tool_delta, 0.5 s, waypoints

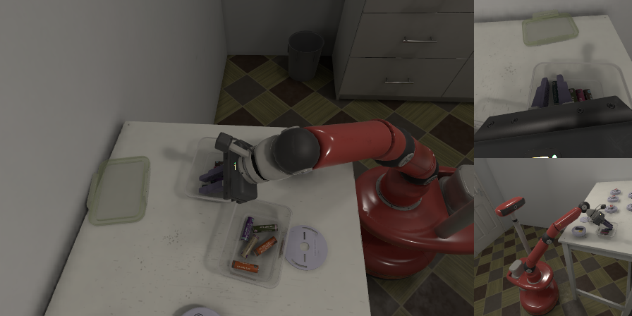R -106 545 295, -79 61 7, -1 -13 99, 17. Camera 1519, -6 83 55, 100 7 0

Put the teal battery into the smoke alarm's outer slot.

R499502504502498507500
